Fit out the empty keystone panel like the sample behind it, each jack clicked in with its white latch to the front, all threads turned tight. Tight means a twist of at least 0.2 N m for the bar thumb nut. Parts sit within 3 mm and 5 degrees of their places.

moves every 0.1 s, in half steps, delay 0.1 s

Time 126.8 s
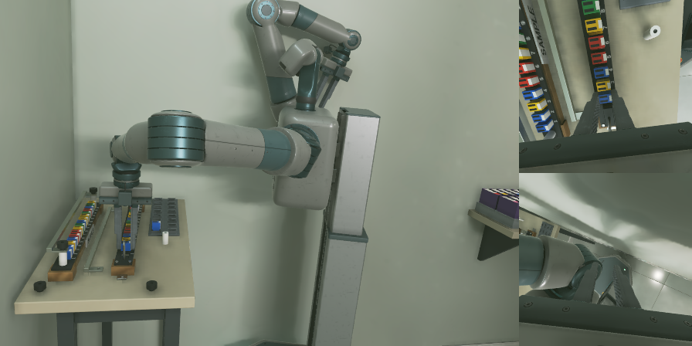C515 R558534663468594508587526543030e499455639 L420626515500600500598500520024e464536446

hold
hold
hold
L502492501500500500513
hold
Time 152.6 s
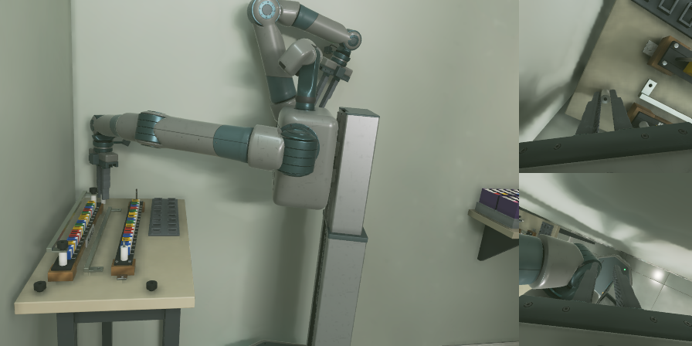C515 R558534664468594508587526543030e500455639 L367630621500600500573500432016e427552561

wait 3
L501488498
L501474498
L501446498502494501500
L505424496502484501500
L505408489500472500500
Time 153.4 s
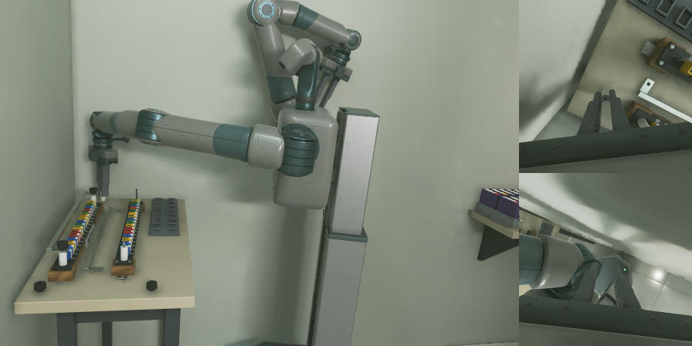C515 R558534664468594508587526543030e500455639 L367626621500600500574500433016e427551561

L509406482500462500500
L513406480500456500500e501438480
L519414480500452500500e503436472
L539436486500452500500e499446462
L560460488501450498500e497450449
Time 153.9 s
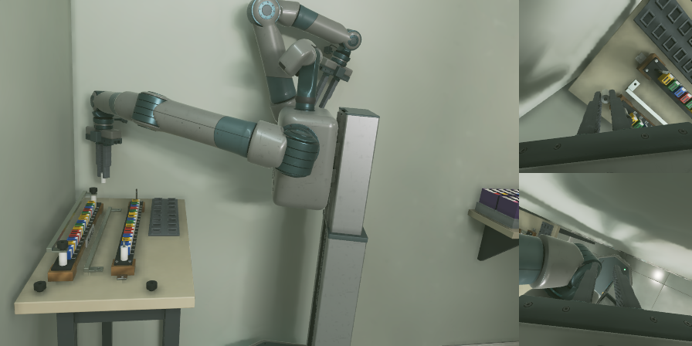C515 R558534664468594508587526543030e500455639 L369608619499600500590500456016e427538556

L577482485501452498500e495458435
L585492478501452498500e497460427
L589498471501452498500
L589498467501450498500
L590498465501450498500
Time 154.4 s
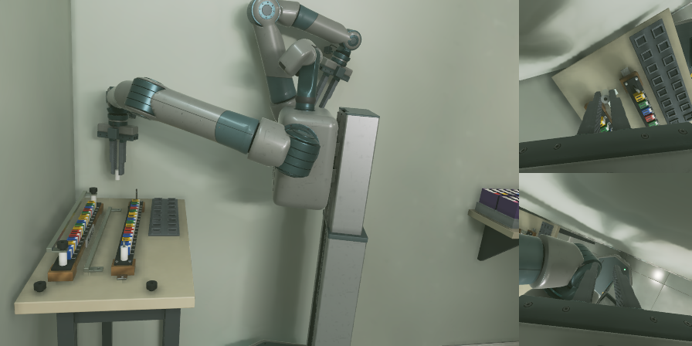C515 R558534663468594508587526543030e500455639 L384605615499600500599501488016e426528543

L589500467501452498500
L581512469500460500500
L567522474498468499500
L545522482499480497500
hold
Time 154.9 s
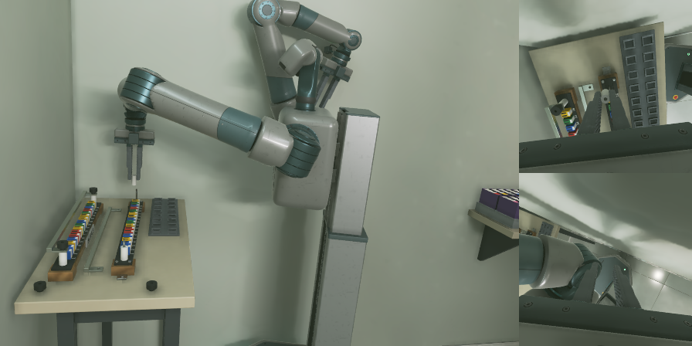C515 R558534663468594508587526543030e500455639 L399607609499600500598501517016e427522531

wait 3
L503498499
hold
hold
L502500501
hold
hold
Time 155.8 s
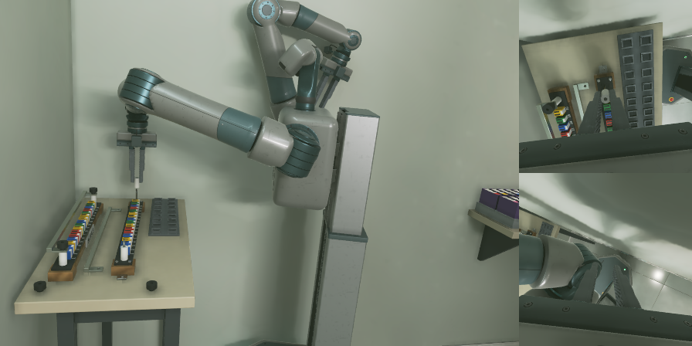C515 R558534663468594508587526543030e500455639 L401608609500600500598500520016e427522530

L501498498499500502500
hold
hold
L503504499
L503510499
L503518499
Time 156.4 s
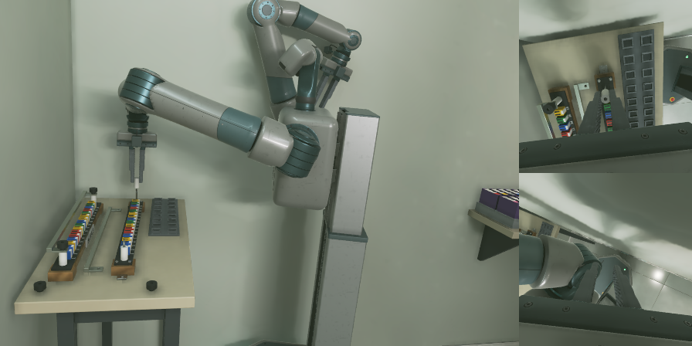C515 R558534663468594508587526543030e500455639 L401608609500600499598500520016e427522530

L503522499
L503526499
L503528499
L503520499
hold
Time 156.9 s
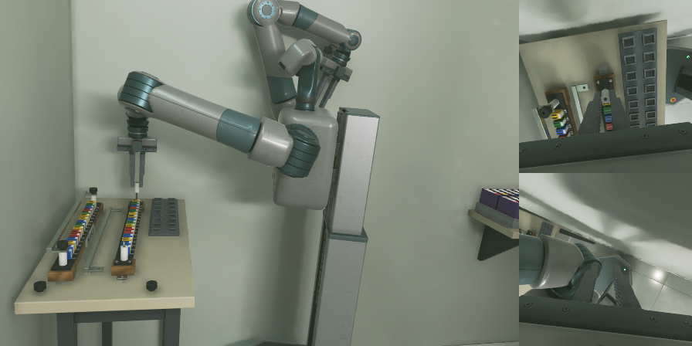C515 R558534663468594508587526543030e500455639 L401613609500600499598500520016e426525530

L502502501
hold
hold
L501514498
L501528498
L501540498
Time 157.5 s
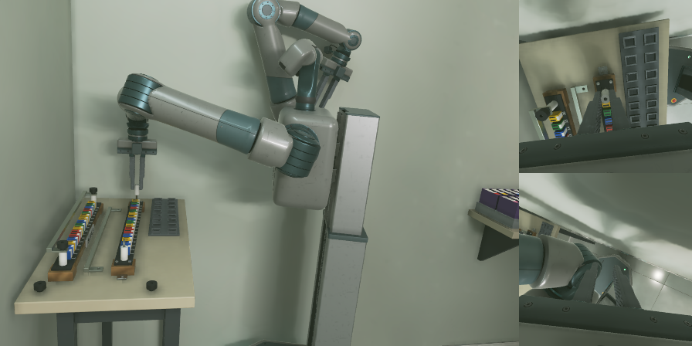C515 R558534663468594508587526543030e500455639 L401615609500600499598500520016e426526531

L503540499
L503532499
L503524499
hold
hold
